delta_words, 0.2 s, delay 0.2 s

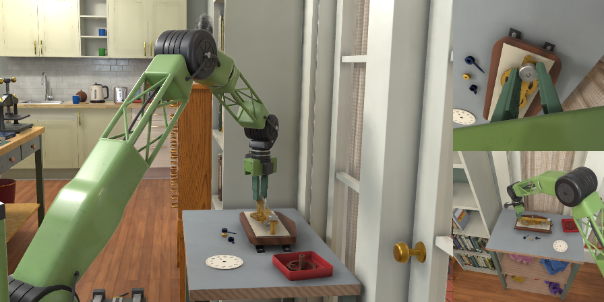R 116 438 1665, 0 100 0, 76 0 65, 25. Base. Camera 526, 0 16 99, 100 -1 0

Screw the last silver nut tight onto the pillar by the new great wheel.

R left 1 away 1 cw 37 close 14 B500500500
